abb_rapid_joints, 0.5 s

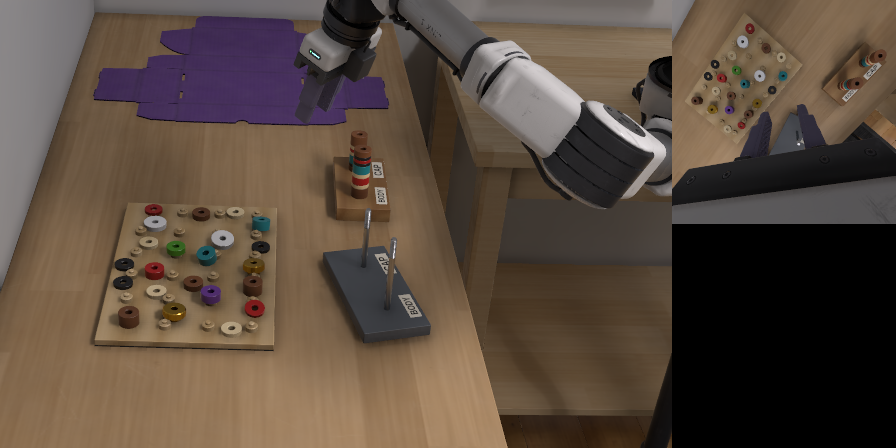R joints -68 109 68 107 70 86 -18, 722 35 233, 29 -16 -95, -47 -88 1, 35. Torso joints 580. Base. Camera 570 1344 866, 7 -85 -52, -99 -12 6
MoveAbsJ [-67.8,109.1,67.7,107.2,70.0,85.9,-18.0], vmax, fine, tool0;
g_MoveTo 35.4;
Set_torso [580.1];
Set_base [0.0,0.0,0.0];

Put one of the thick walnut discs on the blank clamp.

MoveAbsJ [-66.0,110.2,69.7,107.6,78.4,85.4,-41.2], vmax, fine, tool0;
